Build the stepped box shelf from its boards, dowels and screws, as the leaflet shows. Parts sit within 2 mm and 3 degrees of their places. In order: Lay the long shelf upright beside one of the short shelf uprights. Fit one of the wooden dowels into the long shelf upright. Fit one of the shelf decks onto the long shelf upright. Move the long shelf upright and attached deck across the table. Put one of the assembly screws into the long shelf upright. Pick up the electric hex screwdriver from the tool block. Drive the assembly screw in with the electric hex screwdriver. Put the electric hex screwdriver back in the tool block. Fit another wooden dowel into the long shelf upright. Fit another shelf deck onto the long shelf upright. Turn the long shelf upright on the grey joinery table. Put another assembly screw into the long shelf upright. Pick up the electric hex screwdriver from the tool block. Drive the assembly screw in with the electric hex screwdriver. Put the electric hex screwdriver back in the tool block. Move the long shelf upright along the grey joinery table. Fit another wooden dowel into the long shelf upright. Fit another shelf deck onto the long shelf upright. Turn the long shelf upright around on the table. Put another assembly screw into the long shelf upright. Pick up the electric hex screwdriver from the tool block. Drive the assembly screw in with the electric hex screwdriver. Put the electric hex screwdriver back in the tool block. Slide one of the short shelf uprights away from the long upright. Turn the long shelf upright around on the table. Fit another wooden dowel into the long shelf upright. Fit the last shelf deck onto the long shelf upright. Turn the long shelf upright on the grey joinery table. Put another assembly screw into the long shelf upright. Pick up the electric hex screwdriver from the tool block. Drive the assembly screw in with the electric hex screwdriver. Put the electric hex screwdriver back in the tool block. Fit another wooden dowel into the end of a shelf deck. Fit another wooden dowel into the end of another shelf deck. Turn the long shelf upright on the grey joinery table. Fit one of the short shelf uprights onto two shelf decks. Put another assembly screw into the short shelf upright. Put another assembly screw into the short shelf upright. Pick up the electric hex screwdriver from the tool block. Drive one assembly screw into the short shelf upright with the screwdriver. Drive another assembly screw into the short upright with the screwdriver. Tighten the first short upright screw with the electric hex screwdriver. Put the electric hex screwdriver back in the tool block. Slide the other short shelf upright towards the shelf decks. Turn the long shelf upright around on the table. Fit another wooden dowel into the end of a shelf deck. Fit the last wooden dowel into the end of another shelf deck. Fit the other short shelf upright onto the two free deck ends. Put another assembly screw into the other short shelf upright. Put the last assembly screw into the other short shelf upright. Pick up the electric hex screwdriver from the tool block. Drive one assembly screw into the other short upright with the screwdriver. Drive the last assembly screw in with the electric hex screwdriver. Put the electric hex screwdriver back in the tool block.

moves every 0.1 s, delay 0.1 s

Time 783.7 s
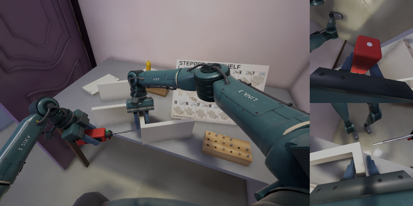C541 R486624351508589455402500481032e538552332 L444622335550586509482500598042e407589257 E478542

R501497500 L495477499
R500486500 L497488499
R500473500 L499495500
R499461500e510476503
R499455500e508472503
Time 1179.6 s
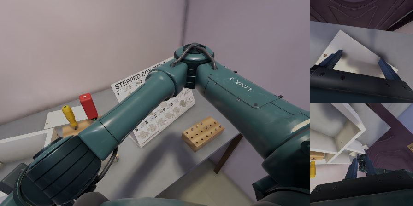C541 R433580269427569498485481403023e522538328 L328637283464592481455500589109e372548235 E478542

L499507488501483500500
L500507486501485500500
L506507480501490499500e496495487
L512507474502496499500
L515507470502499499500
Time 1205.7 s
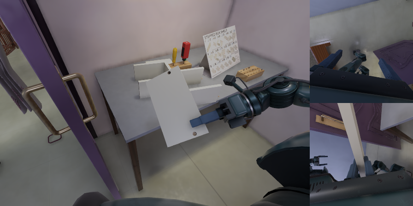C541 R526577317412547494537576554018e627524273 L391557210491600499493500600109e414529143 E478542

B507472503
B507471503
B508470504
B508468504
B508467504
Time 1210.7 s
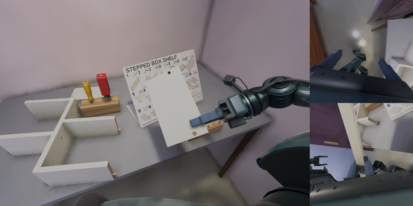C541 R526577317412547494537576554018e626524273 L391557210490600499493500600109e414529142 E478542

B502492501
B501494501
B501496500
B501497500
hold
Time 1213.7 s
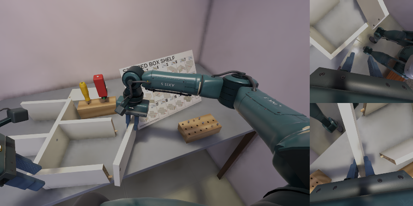C541 R474612342491599488401492508018e557559331 L434589285527596505561488421040e370550224 E478542

R474493510508487494500 L537519523506532500500
R487496505504493497500 L536518521506532500500
R496498501 L534517519506531501500
L527514515505525501500
L519509511504518500500
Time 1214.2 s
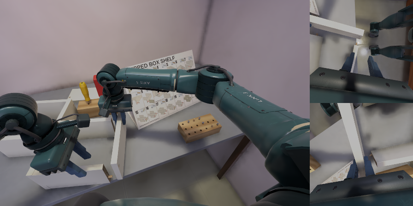C541 R465611346500600499400500490018e539554331 L454599297527596499506497400040e381560249 E478542

R500499499499500499500 L510504506502510499500
R500499499498500499500 L503502502501503500500
hold
hold
hold
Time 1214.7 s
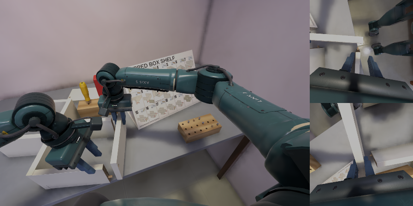C541 R465610345500600497400500490018e539554331 L457601299527596498494500400040e385562254 E478542

hold
R500500500 L500499500
R500501500
hold
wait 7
R500510500
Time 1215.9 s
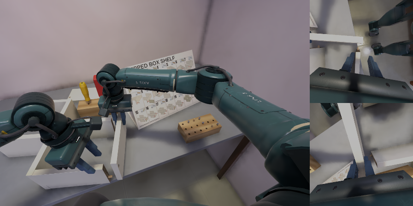C541 R465611346500600497400500490018e539554331 L457601299527596498494500400040e385561254 E478542

R499520500
R499521500
R499516499
R499512499
R500510499
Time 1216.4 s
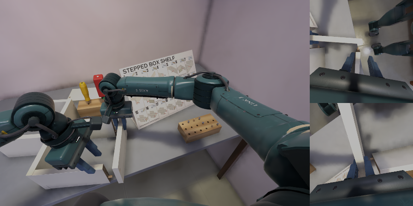C541 R464620346500600497400500490018e538558330 L457601299527596498494500400040e385561254 E478542

hold
R501508500
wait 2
R501504500
R501501500499500500516
R501500500
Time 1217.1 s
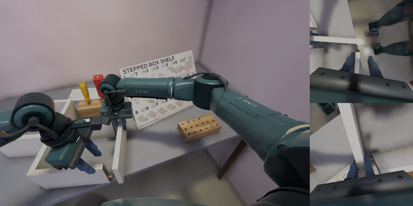C541 R464620346500600498400500490018e537558330 L457601299527596498494500400040e384562255 E478542

hold
hold
hold
hold
hold
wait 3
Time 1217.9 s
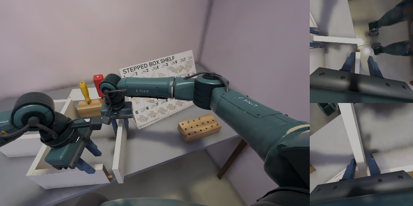C541 R464620346500600497400500490034e538558330 L457601299527596498494500400040e385561254 E478542

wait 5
R501504488499500500500
R502508475498500499500
R502511469
R502511470498500500500
R503511471
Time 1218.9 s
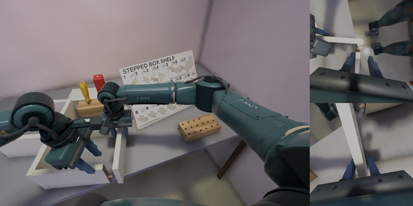C541 R465623337501600496400501490034e539560330 L457601299527596498494500400040e385561254 E478542

R502509475498500500500
R501505485
hold
R500500500
hold
hold
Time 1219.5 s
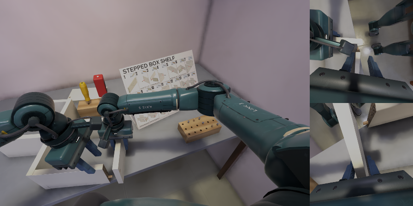C541 R466626327501600493400500490034e541564329 L457601299527596498494500400040e385561254 E478542

hold
R500500500500500500466
hold
hold
hold
hold
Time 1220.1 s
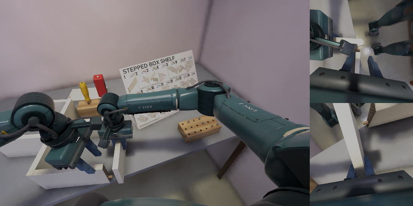C541 R466626327501600493400500490018e541563329 L457601299527596498494500400040e385561254 E478542

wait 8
R495500502 L486499505499492500500
R491500503500499500500 L471497511498483501500
R492500502 L459497516498475502500
L454497518498470503500
L454498518497468503500
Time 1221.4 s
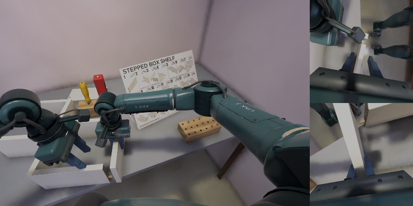C541 R464626328501600493401501490018e538563328 L447600303525597502516498401040e381560249 E478542

L456498516497467503500
L459499515497467503500
L462500514497468503500
L465500513497468503500
L467500512497468504500
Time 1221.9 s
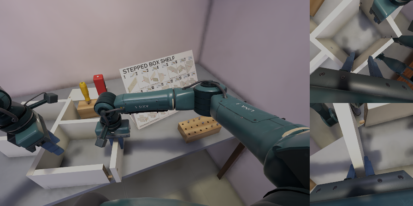C541 R463626328501600493401500490018e538563328 L423600312517598509570495429040e377557243 E478542

L469501511497468504500
L471502510497468503500
L473503510498468503500
L475502509498469503500
L481502507498475503500
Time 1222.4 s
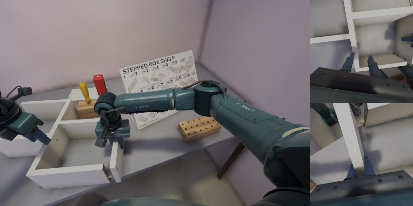C541 R463626328501600493401500489018e538563328 L407600317504599510598498482040e377555243 E478542

L486501505498482502500
L493501503499491501500
hold
L500500500500500500500
hold
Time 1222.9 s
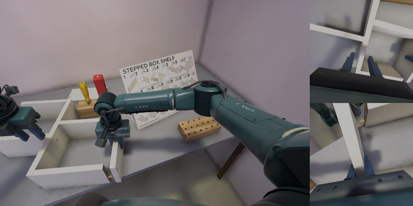C541 R463626328501600493401500489018e538563328 L400601320499600508599500510040e377555245 E478542

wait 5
L503513500
L505526501
L504534501
L502536501
L501537500
